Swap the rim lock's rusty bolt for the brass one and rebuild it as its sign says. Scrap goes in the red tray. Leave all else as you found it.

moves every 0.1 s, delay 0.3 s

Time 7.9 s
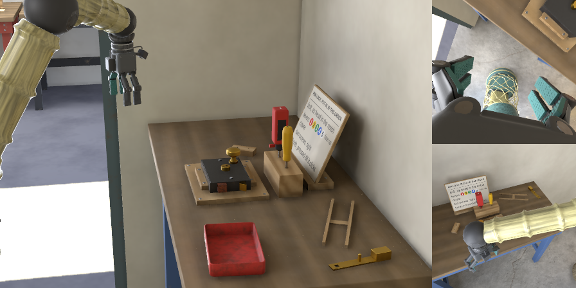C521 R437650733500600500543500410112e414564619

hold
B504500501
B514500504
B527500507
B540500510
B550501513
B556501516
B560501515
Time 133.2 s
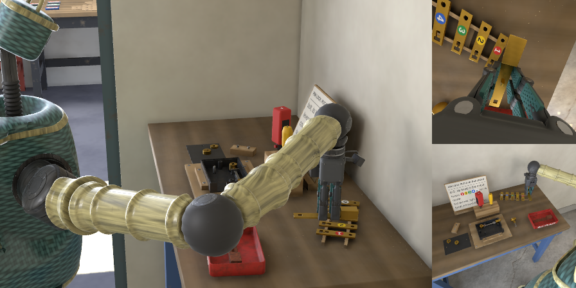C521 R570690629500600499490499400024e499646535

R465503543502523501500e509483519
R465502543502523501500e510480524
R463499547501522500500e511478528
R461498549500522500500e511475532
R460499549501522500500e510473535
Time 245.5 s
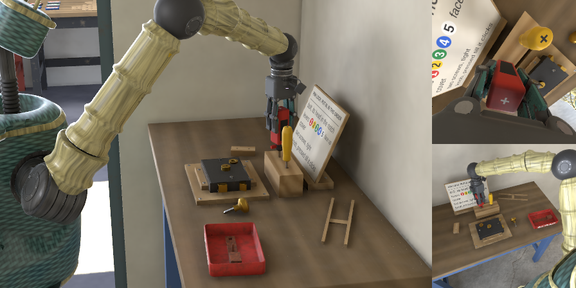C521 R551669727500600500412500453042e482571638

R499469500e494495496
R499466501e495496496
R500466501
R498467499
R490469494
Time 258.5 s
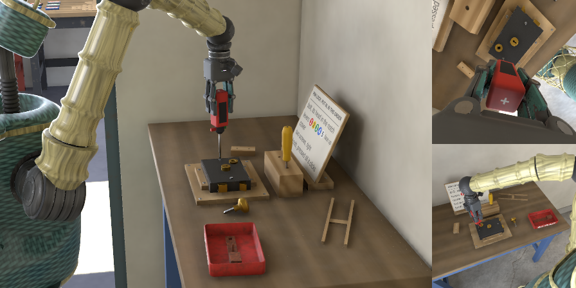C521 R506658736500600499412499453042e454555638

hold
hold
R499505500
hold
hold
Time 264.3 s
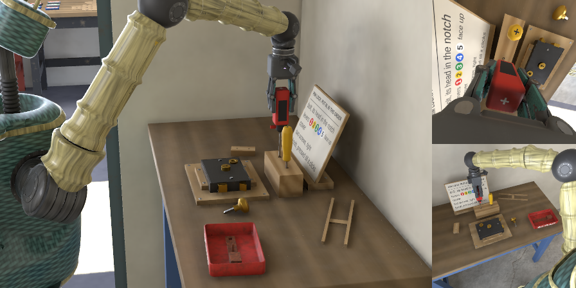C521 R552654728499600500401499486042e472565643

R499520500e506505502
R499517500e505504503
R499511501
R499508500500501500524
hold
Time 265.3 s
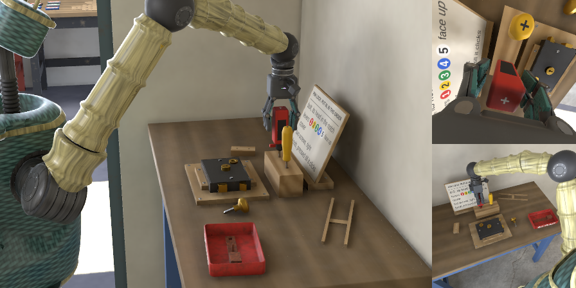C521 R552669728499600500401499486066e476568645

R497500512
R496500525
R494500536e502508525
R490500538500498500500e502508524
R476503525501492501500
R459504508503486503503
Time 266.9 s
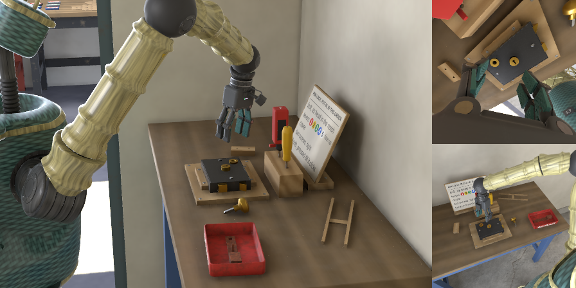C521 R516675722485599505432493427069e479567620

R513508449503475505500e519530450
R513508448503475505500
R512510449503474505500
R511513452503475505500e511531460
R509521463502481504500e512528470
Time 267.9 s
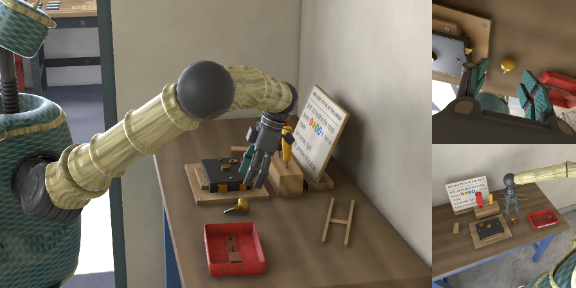C521 R528689672466594496512500401069e498597572

hold
hold
hold
R496509499
R492519498500499501500
R492522498
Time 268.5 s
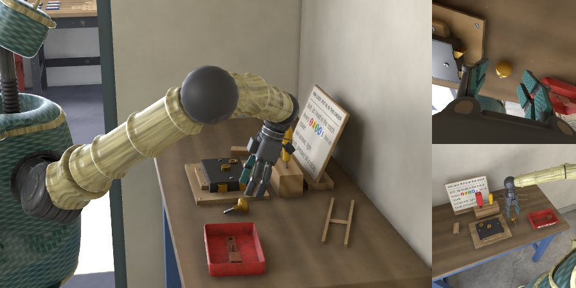C521 R528694671466594495514500401069e499598572

R493520499e505507499
R493515500e504506499
R495510499e502503499
R498505500e501501499
hold
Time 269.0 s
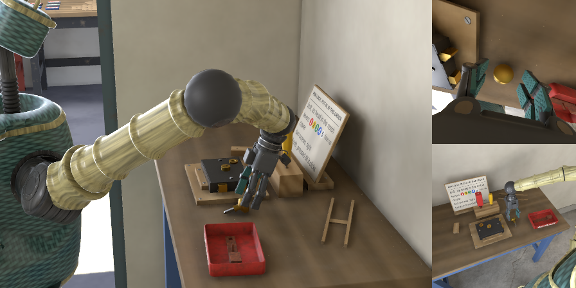C521 R525703671465594495515500401069e501601572

hold
R499499500500500500460
R499499500500500500460
R500500500500500500460
R500500500500500500460
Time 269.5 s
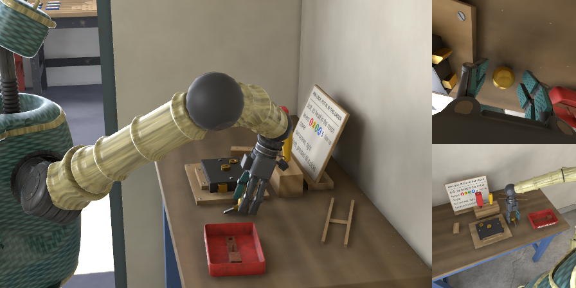C521 R523705671465594495515500401069e502602572

R500500500500500500490
R500500501500500499490
R500500501500500499490
hold
hold
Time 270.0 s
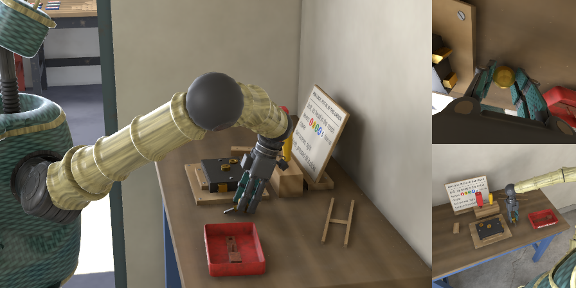C521 R523705670465594495515500401041e502602572

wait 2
R500487500500500498500
R500473500501500495500
R499461501502500486500e475480485
R500456502503500477500e466474482
R499458508504499474500e463469488
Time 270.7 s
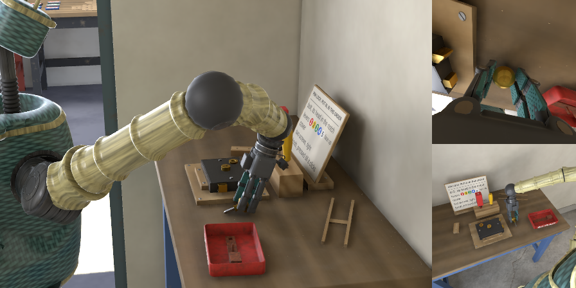C521 R524704670467594495515500401041e500601571

R498464517504499474500e465466501
R496477532504500475500e472463522
R493488545504500477500e478460543
R491496552503499479500e481460557
R490499554503499480500e480462565
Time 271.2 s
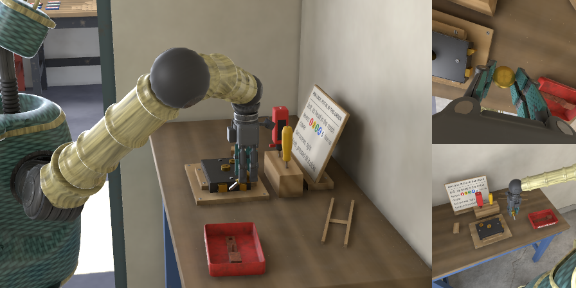C521 R524682674506600501515500401041e483586566

R490500554504500481500e486473564
R490500554504500481500e492482563
R491501554504499480500e486483569
R491500554504499480500e477482575
R490499550503499482500e475487572
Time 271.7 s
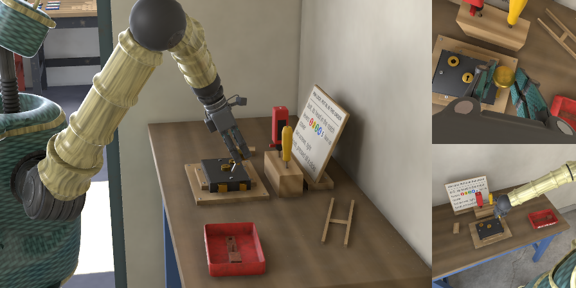C521 R520679701545589506515499401041e473566597

R492501542502500485500e478493564
R496507527502500490500e488499546
R498510514501499495500
R499507504
R500503500
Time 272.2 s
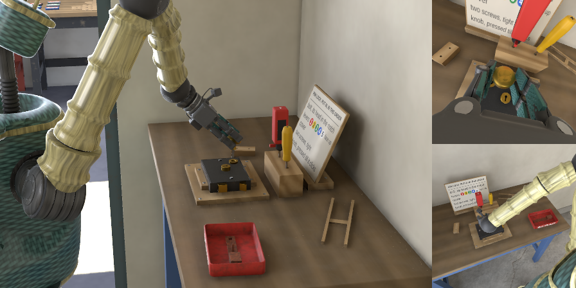C521 R515679729573568510516499401041e462558634

hold
hold
hold
hold
hold
hold
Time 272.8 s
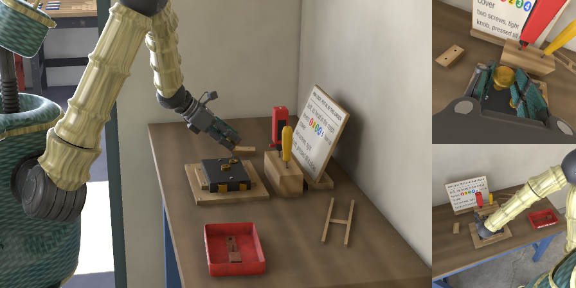C521 R515682732575565512516499401041e462559641

hold
R500499500500501499500
R501500501501501499500
R502502502501501499500
R503504501
R502504501500501500500
R500504500
R499504500
R500505500
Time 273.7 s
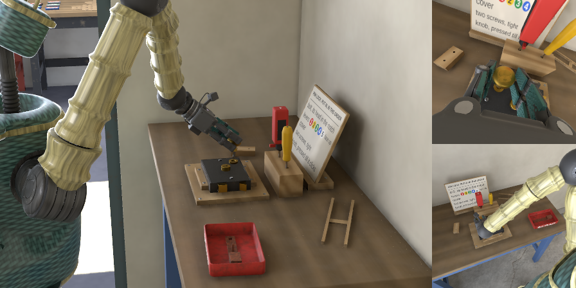C521 R516683733576564511515500401041e462559643

R500506501
R500506501
R500505501
R500505500
R500505500
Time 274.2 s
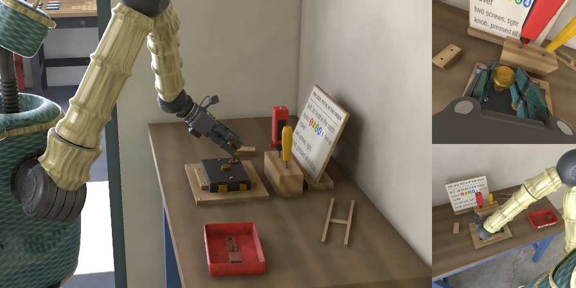C521 R516685732576564510514499401041e463560645

R500505500
R500504501
R500505501
R500505500
R500505500
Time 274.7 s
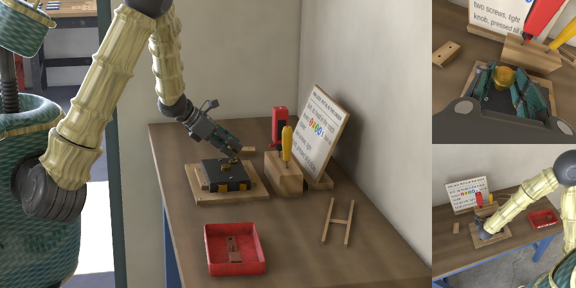C521 R516688732576564511514500401041e464561647

R500505500
hold
R501499500
R501499500
hold
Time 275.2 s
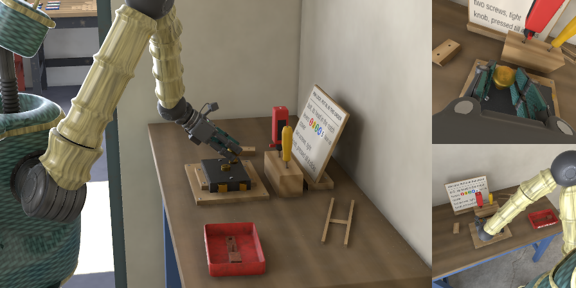C521 R516690733576563511514500401041e464562649

hold
hold
hold
R501501500
R501504500
R501507500
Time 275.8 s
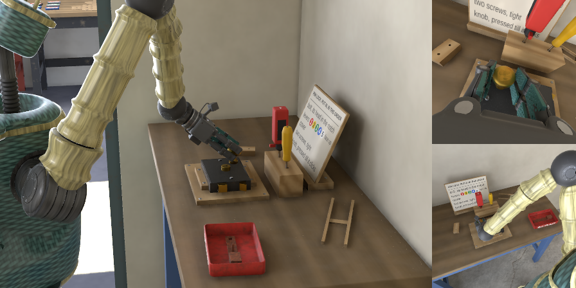C521 R516690733576564511514500401041e464562649

R501509500
R502511500
R502511500
R502512500
R502512500
R503513501
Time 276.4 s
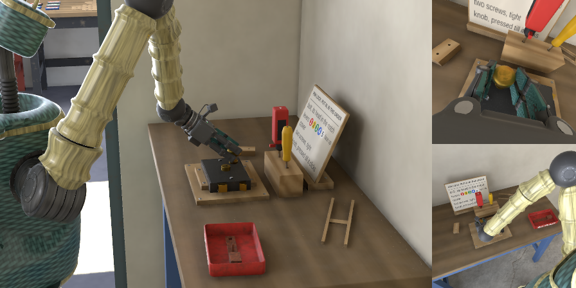C521 R515691733577562511514500401040e464562651

hold
hold
R503514501
hold
hold
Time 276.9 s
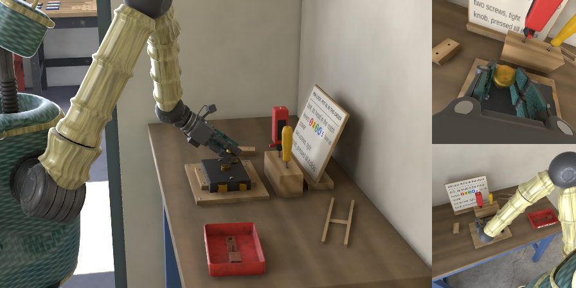C521 R515691732578561511514500401040e464562652

R503510501
R503506501
R503503501
R503500501
hold
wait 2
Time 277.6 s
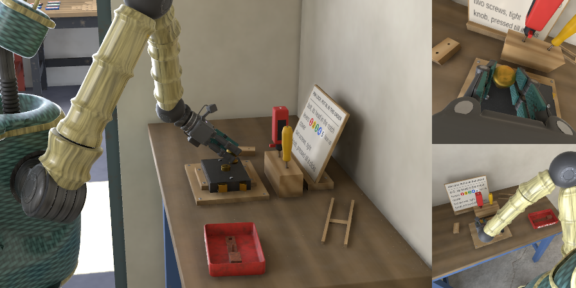C521 R515691732577563511514499401040e464562651

R503499501
hold
hold
R503498501
hold
hold
R500500500500500500500
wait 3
R500500500500500500500
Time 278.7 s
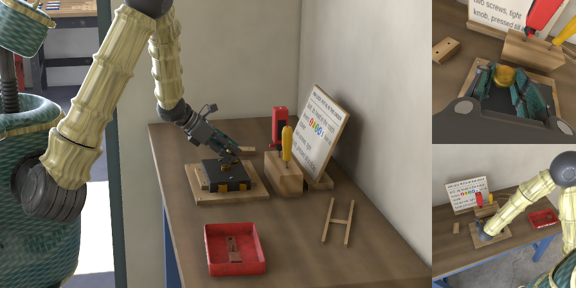C521 R515691732577564511514499401040e464562650

hold
hold
hold
hold
R500500500500500500500
hold
hold
hold
R500500500500500500530
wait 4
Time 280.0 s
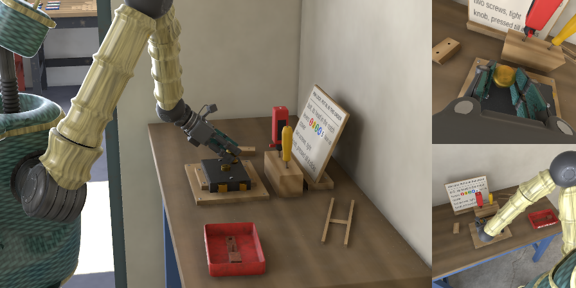C521 R515691732577563511514500401047e464562650

hold
R497497500
R491490500499500501500
R484482499
R477476497500500502500
R475472494500500505500e486488470
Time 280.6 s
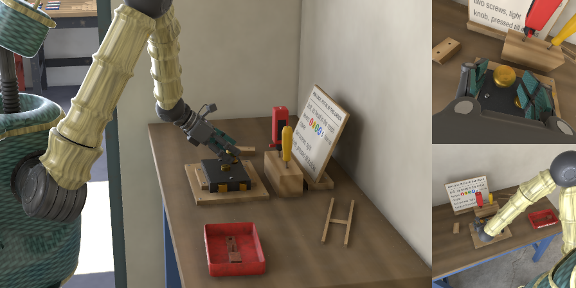C521 R514691732577563511514500401070e463561650

R476468493498500510500e495491457
R479466492498500515500e505496450
R482467493498500517500e525507446
R485470494498500516500e542519450
R490477495498500513500e544523462
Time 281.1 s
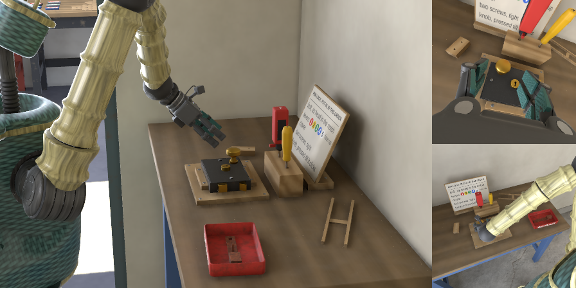C521 R502676730569572510514500401070e456555636

R493483496498500509500e533520476
R495491498499500505500e518511488
R498496500
R499499500500500501500
hold
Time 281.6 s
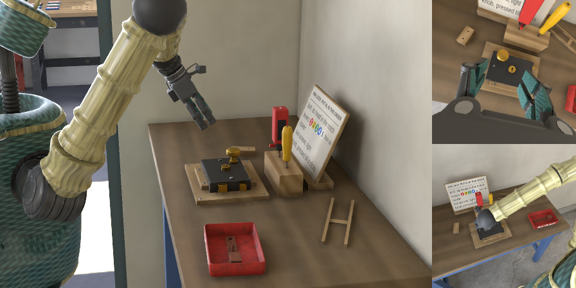C521 R495662727551586508515500401070e472563614

hold
hold
hold
hold
hold
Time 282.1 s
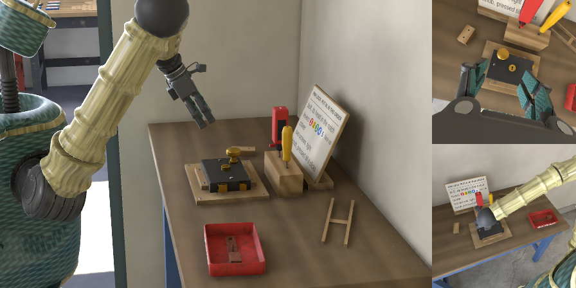C521 R495662726549587508515500401070e474564612

hold
hold
hold
hold
hold
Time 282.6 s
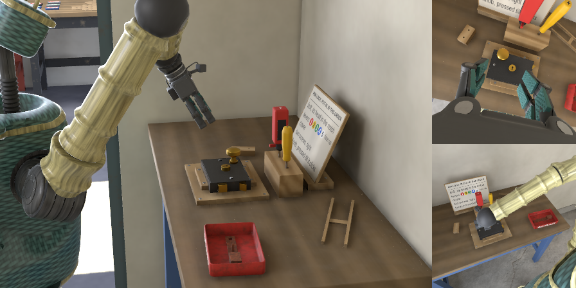C521 R495662726549587508515500401070e474564612

done
